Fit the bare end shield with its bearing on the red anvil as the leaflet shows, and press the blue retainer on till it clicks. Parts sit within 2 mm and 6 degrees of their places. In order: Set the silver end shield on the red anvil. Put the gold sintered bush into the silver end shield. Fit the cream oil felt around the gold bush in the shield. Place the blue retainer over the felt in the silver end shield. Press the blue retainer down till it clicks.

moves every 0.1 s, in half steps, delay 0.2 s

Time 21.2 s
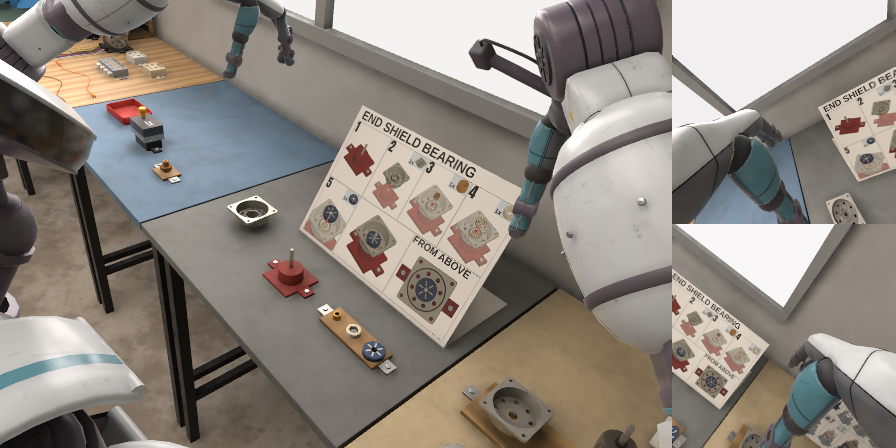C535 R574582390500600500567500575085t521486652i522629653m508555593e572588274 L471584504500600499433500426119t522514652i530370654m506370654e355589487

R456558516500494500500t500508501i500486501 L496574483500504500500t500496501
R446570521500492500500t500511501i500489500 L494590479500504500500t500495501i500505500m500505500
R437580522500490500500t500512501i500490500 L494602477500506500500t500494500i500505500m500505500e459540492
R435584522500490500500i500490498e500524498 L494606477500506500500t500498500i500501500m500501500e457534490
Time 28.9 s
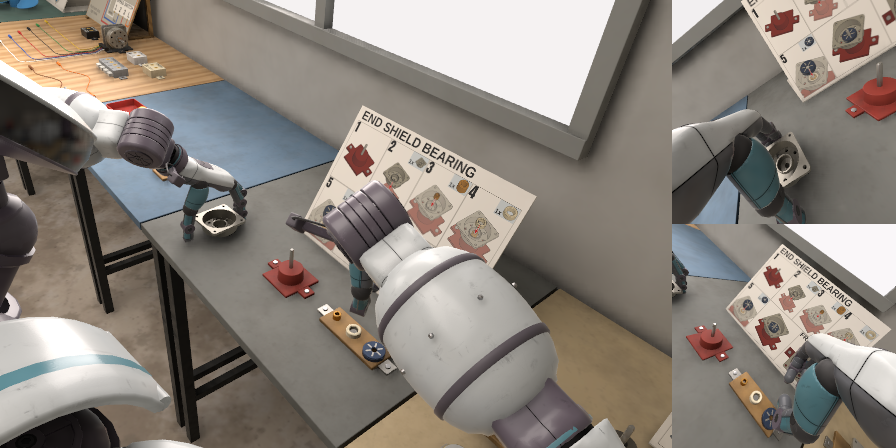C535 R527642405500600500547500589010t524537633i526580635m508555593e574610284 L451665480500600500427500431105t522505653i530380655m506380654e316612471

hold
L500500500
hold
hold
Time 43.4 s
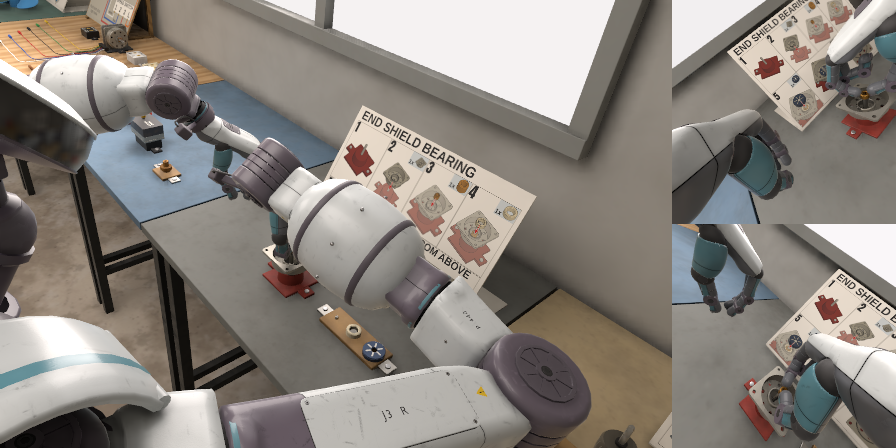C535 R494652446500600500546500589000t524543633i527571636m508556581e564619343 L462648488500600500408500462009t522456653i530427654m506427654e325610476

R498514500
hold
hold
hold
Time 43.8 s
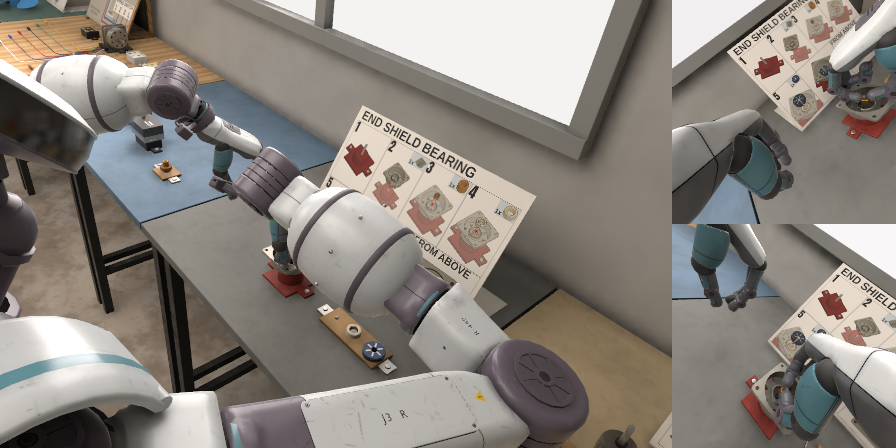C535 R494655446500600500547500589000t524543633i527571636m508556581e564621343 L462648488500600500408500462009t522456653i530427654m506427654e325610476

Rt501501500i500498499
R498498500t500499500i500499500
R498496500i500501500
R500492498
R500478498t500498500i500502500
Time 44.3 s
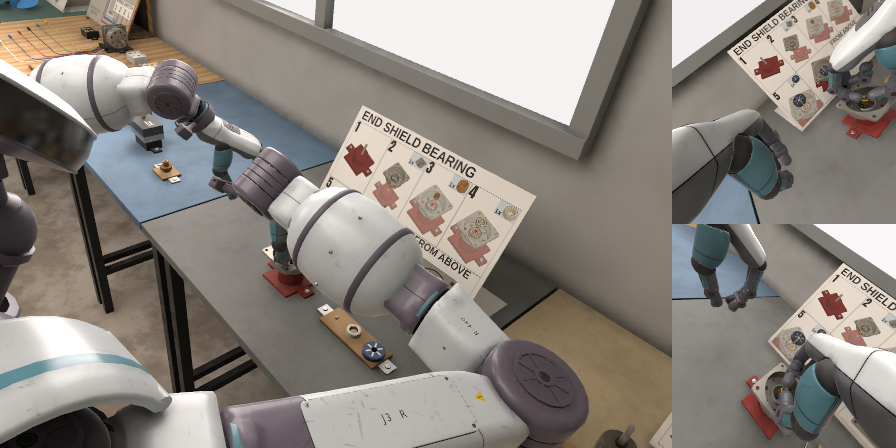C535 R493655446500600500546500589001t524542633i527572636m508556581e564621343 L462648488500600500408500462009t522456653i530427654m506427654e325610476

R505464494i500502500
R516464482t500495500i499506500m500499504
R532476463t501492501i499508499m500500507
R548492445t500490501i498510499m500499509
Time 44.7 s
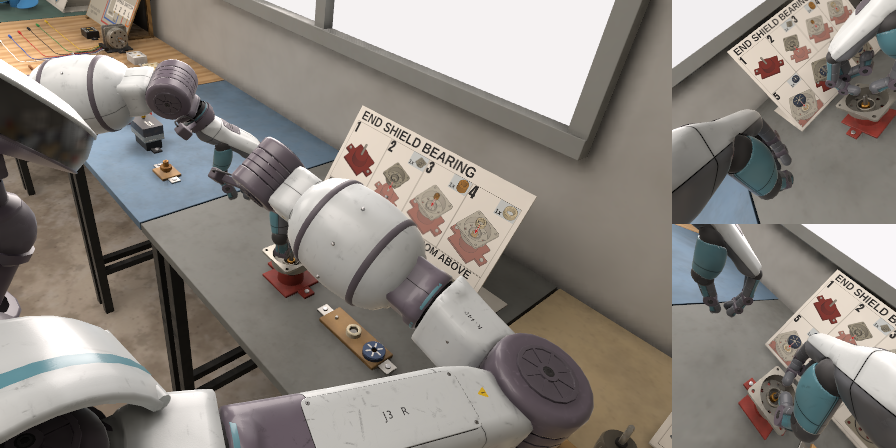C535 R495649444500600500546500589004t524540633i527575636m508555582e565617342 L462648488500600500408500462009t522456653i530427654m506427654e325610476

R557506433t500494500m500500507
R564514428
R564514426m500500502
R562518426
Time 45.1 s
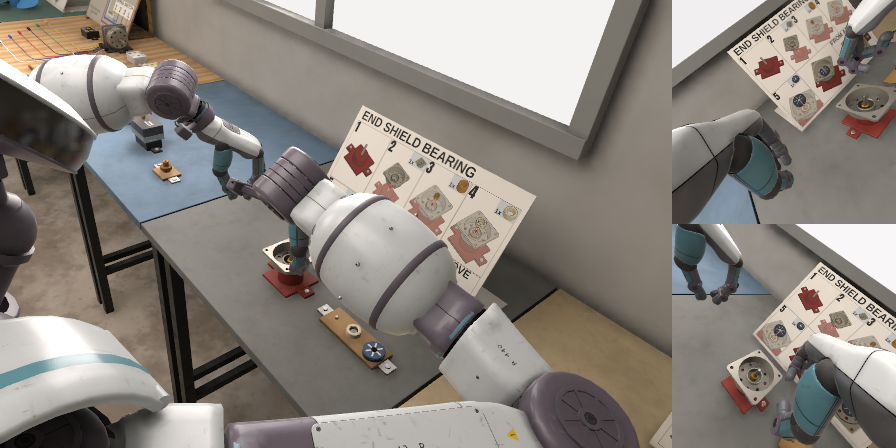C535 R506649431500600501546499589018t524532633i525585635m508555592e571617323 L463648488500600500408500462009t522456653i530427654m506427654e325610476

R559524430m500500501
R552536439
R543542450
R532542465
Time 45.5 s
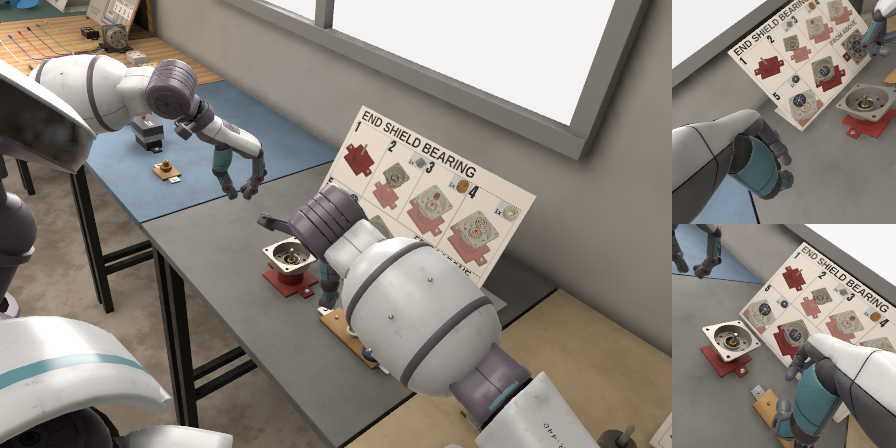C535 R519654416500600501546499589018t524531633i525585635m508554593e573618299 L462648488500600500408500462009t522456653i530427654m506427654e325610476

R520532478
R507518489
hold
hold
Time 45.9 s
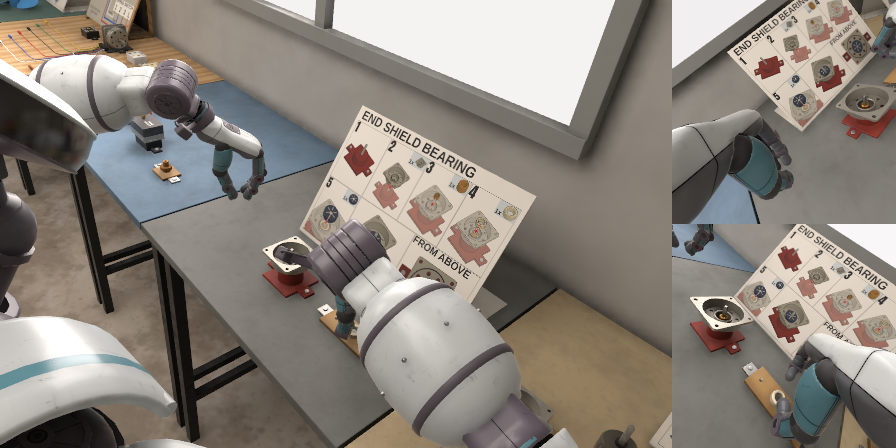C535 R524661411500600500546500589018t524531633i525585635m508554593e573620289 L462648488500600500408500462009t522456653i530427654m506427654e325610476

hold
R502510502
R502520502
R500522500
R500520500
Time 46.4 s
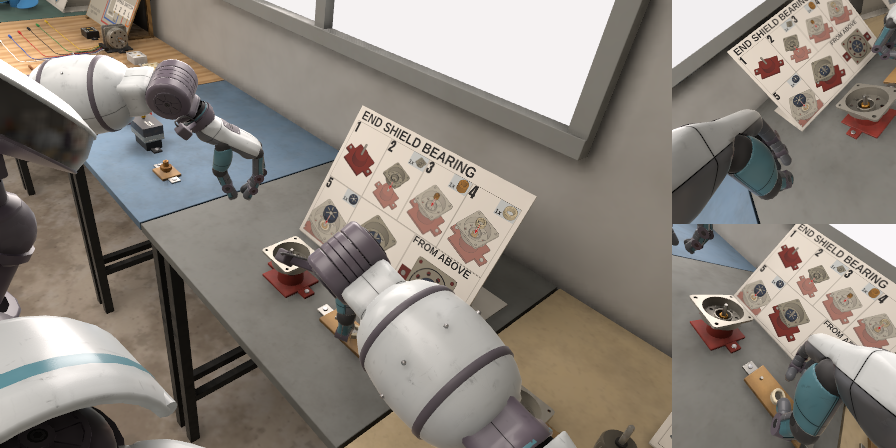C535 R524662411500600500546500589018t524531633i525585635m508554593e573621289 L462648488500600500408500462009t522456653i530427654m506427654e325610476

R500518500
R500516500
R500510500
hold
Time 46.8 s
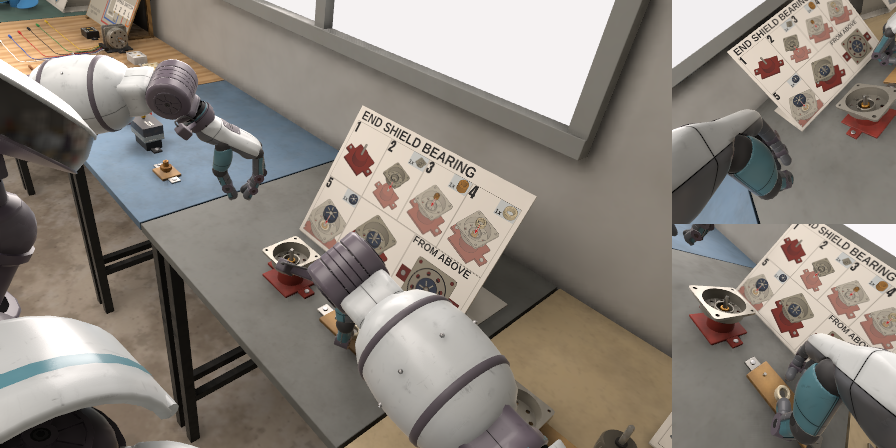C535 R524667411500600500546500589018t524531633i525585635m508554593e572623289 L462648488500600500408500462009t522456653i530427654m506427654e325610476

hold
Rt500502500i500498500
Rt501505500i501495500
hold
Rt500503500i500495500
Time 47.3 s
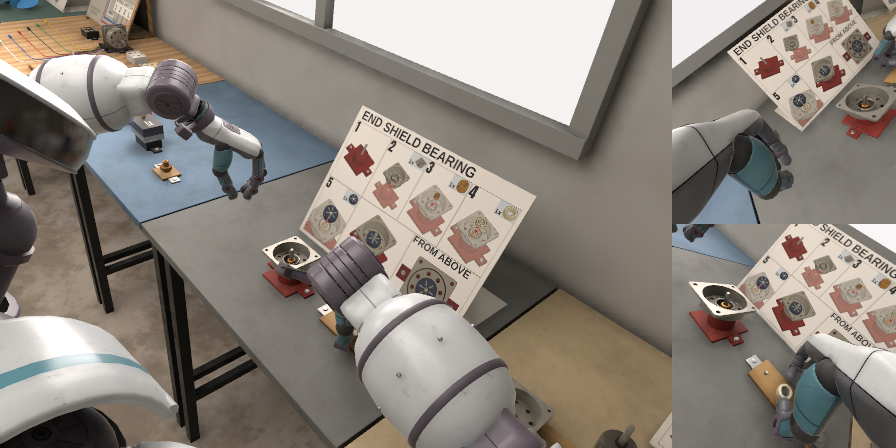C535 R524667411500600500546500589015t524533633i526583635m508554593e572623289 L462648488500600500408500462009t522456653i530427654m506427654e325610476

Rt500502500i500496500
hold
Rt500502500
Rt500499499i500498499
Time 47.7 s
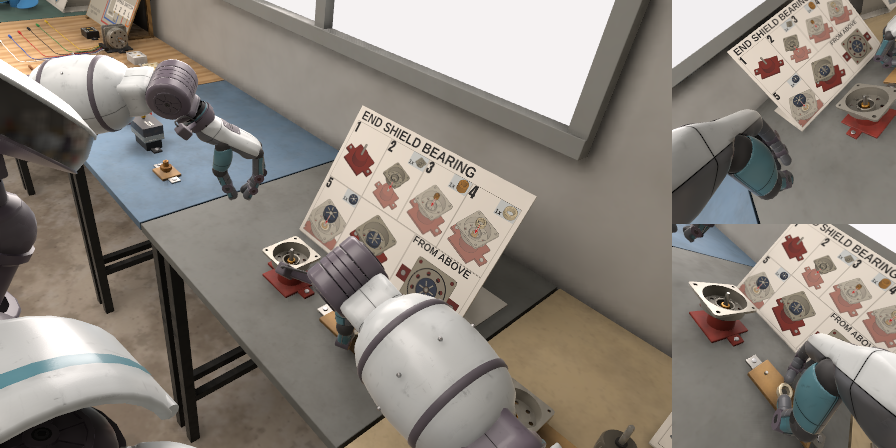C535 R524667411500600500546500589009t524537634i526578635m508554593e572623289 L462648488500600500408500462009t522456653i530427654m506427654e325610476

Rt500501498i501497498m500500497
Rm500499496
Rt500503499i500496499
Ri500497500m500500496
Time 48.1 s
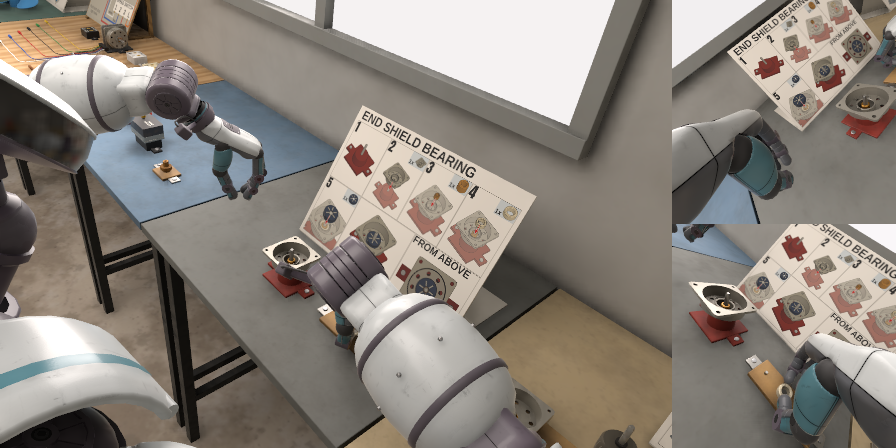C535 R524667411500600500546500589009t524536632i527577635m508554590e572623289 L462648488500600500408500462009t522456653i530427654m506427654e325610476

Rt500501500i500498500m500500496
Rm500500496
Rt500503500i500498500m500501497
hold
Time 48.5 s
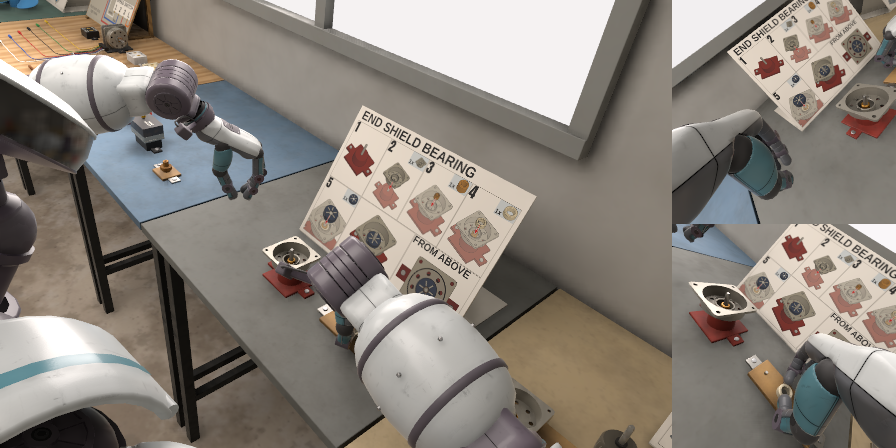C535 R524667411500600500546500589008t524536633i526576635m508554585e572623289 L462648488500600500408500462009t522456653i530427654m506427654e325610476

R500494500
R500486500m500500501
R500476500t500502499
R500466500
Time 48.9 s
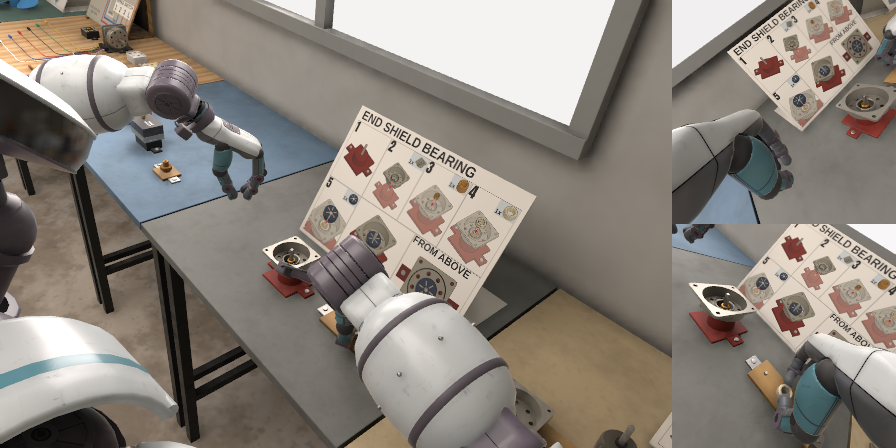C535 R524666411500600500546500589008t524537633i526576636m508555584e572623289 L462648488500600500408500462009t522456653i530427654m506427654e325610476

R498446500i501497499
R493430505m500500501e508464521
R477430526i500498499m500500502e508466555
R457442552t501501499m500499503e504478595
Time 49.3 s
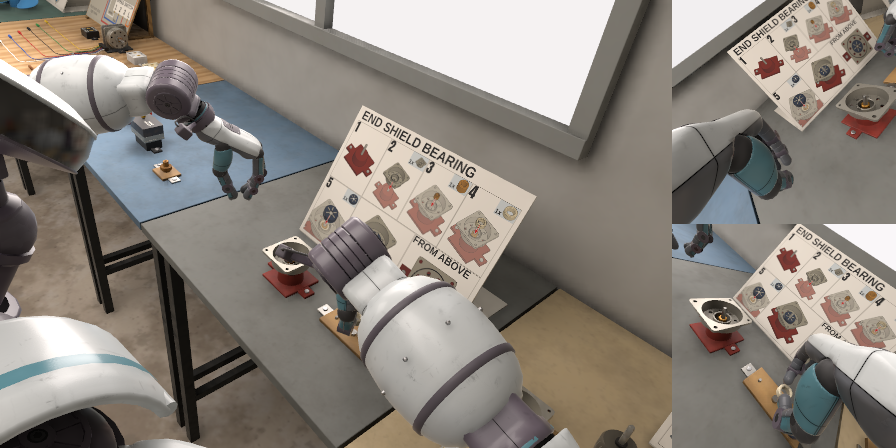C535 R523655411500600501546499589008t524537633i527576636m508555585e573618291 L462648488500600500408500462009t522456653i530427654m506427654e325610476

R441470570e496494622
R434492580t500501500m500500503e489504628
R429502581
R430502579
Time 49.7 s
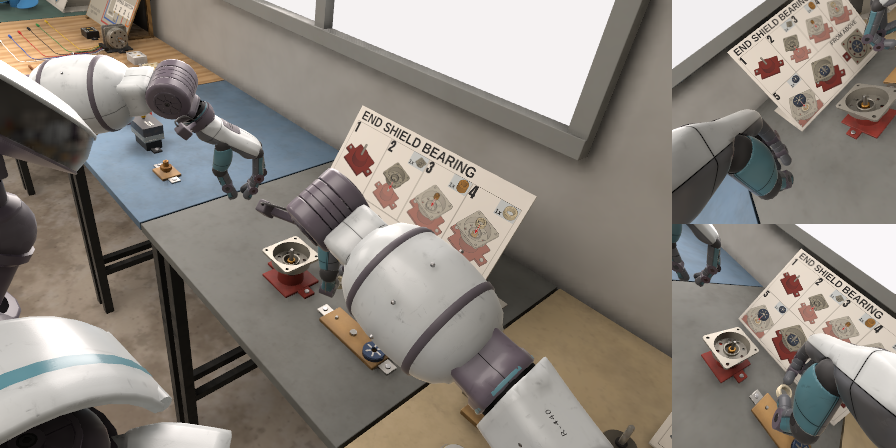C535 R512648425500600500547500589007t525537633i526575635m508554588e573616313 L462648488500600500408500462009t522456653i530427654m506427654e325610477

R434502576m500500501
R441502568m500500501
R452502553i500499500
R468500537m500500501
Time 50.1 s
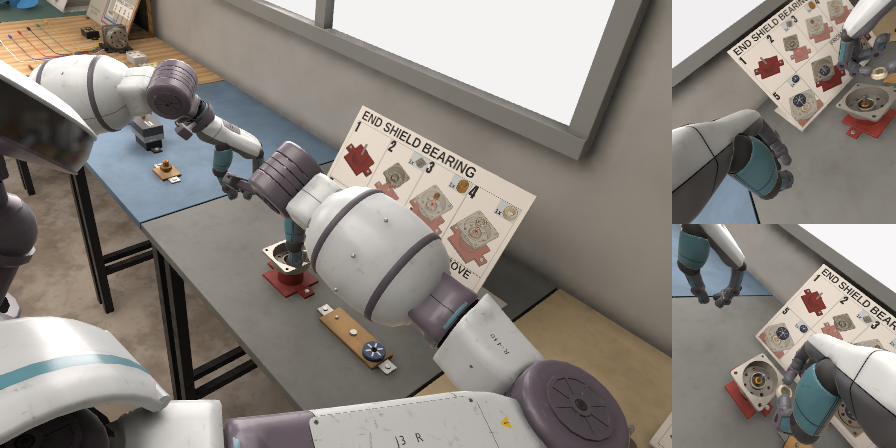C535 R498648441500600500547500589008t524537634i526575635m508554590e567617338 L462648488500600500408500462009t522456653i530427654m506427654e325610477

R484500518m500500501
R495500506
hold
hold
